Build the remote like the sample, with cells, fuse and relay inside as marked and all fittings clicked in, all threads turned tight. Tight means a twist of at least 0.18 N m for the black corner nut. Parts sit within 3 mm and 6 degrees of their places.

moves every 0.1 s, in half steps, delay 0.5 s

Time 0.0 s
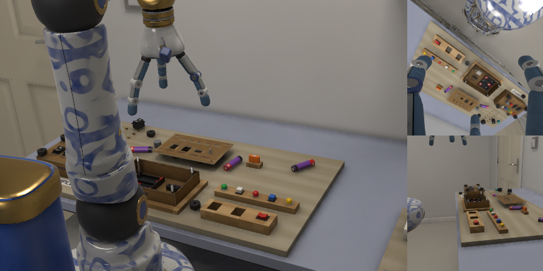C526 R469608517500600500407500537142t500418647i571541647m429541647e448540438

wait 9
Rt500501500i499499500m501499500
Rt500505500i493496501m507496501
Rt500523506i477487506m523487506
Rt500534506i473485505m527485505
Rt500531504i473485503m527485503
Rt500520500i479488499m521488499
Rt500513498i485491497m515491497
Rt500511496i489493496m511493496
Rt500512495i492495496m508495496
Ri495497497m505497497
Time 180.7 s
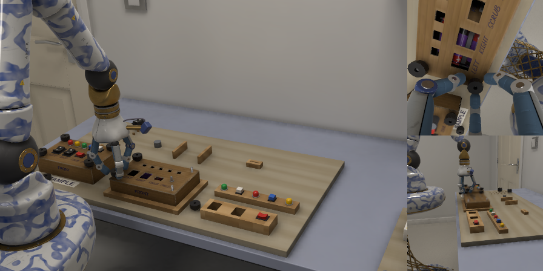C526 R430672559500600500435500424035t500474647i522512646m478513647e405544517

Rt500505500i496498500
Rt500499500i496498500
Rt500503499i497498499m504498499
Rt500510495i490494494m512493495
Rt500511495i490494494m512493495
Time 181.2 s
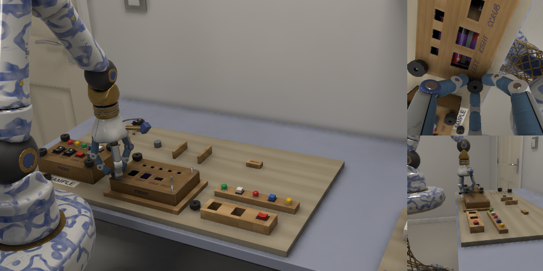C526 R430672559500600500435500424025t500480647i518510646m482510647e405544517

R500500500500508500500t500511495i488493493m513493494
R500500500500546500500t500512495i487492493m514492493
R500500500500588500500
R500500500500606500500t500513494i485492491m514490492
R500500500500610500500t500514493i482492490m515488491
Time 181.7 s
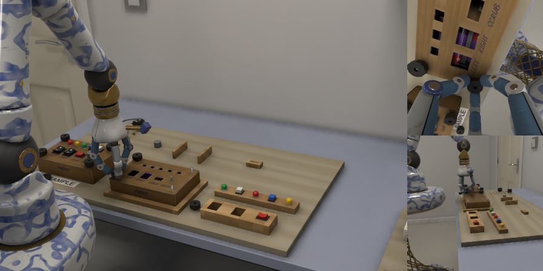C526 R430672559500600500435500424020t500482646i515509646m483510646e405544517

R500500500500610500500t500515492i480491488m517487489
R500500500500612500500m517486489
R500500500500612500500
R500500500500610500500i480492489
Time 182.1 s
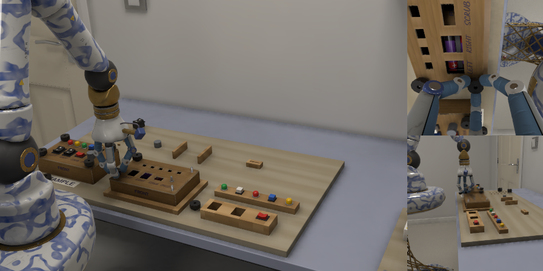C526 R430672559500600500409500460019t500483646i516507646m484511646e404544517

R500500500500610500500
R501500502500610500500
R501500502500610500500m516485490
R503500501500610500500e485502510
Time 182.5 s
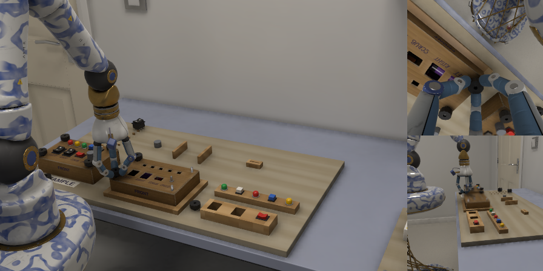C526 R430672559500600500409500541018t500484646i515507646m484511646e403544518

R503500501500612500500
R503500501500612500500
R503500501500612500500
R503500501500610500500i479493489m515485490
